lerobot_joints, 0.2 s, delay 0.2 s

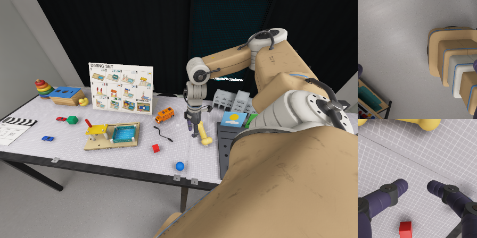R joints 108 69 -125 116 -70 -3 -13, 300 -431 867, 0 0 -100, -84 54 0, 22, tips 0 -19 146, 0 19 147. L joints 145 32 -135 86 -84 44 -141, 404 355 1136, 0 0 -100, 0 -100 0, 126, tips 0 75 146, 0 -74 147. Torso joints 509. Base. Head -50 45. Camera 74 -64 1381, 45 -54 -71, -77 -64 0
{"right_j1.pos": 108.0, "right_j2.pos": 69.4, "right_j3.pos": -124.9, "right_j4.pos": 116.1, "right_j5.pos": -70.3, "right_j6.pos": -3.2, "right_j7.pos": -12.8, "right_grip.pos": 17, "right_thumb_x.pos": 0.0, "right_thumb_y.pos": -19.1, "right_thumb_z.pos": 146.1, "right_index_x.pos": 0.0, "right_index_y.pos": 19.1, "right_index_z.pos": 146.6, "left_j1.pos": 144.6, "left_j2.pos": 31.6, "left_j3.pos": -134.6, "left_j4.pos": 86.3, "left_j5.pos": -84.1, "left_j6.pos": 43.7, "left_j7.pos": -141.0, "left_grip.pos": 100, "left_thumb_x.pos": 0.0, "left_thumb_y.pos": 74.6, "left_thumb_z.pos": 146.0, "left_index_x.pos": 0.0, "left_index_y.pos": -74.0, "left_index_z.pos": 146.6, "t1.pos": 509.0, "forward.pos": 0.0, "left.pos": 0.0, "turn_left.pos": 0.0, "pan.pos": -49.9, "tilt.pos": 44.9}

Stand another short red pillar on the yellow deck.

{"right_j1.pos": 107.9, "right_j2.pos": 68.9, "right_j3.pos": -124.8, "right_j4.pos": 115.7, "right_j5.pos": -70.3, "right_j6.pos": -3.0, "right_j7.pos": -12.6, "right_grip.pos": 17, "right_thumb_x.pos": 0.0, "right_thumb_y.pos": -18.7, "right_thumb_z.pos": 146.0, "right_index_x.pos": 0.0, "right_index_y.pos": 19.0, "right_index_z.pos": 146.1, "left_j1.pos": 144.3, "left_j2.pos": 31.5, "left_j3.pos": -134.8, "left_j4.pos": 85.8, "left_j5.pos": -84.0, "left_j6.pos": 43.7, "left_j7.pos": -141.3, "left_grip.pos": 100, "left_thumb_x.pos": 0.0, "left_thumb_y.pos": 74.6, "left_thumb_z.pos": 146.0, "left_index_x.pos": 0.0, "left_index_y.pos": -74.0, "left_index_z.pos": 146.6, "t1.pos": 509.0, "forward.pos": -71.3, "left.pos": -17.1, "turn_left.pos": -10.9, "pan.pos": -49.8, "tilt.pos": 44.9}
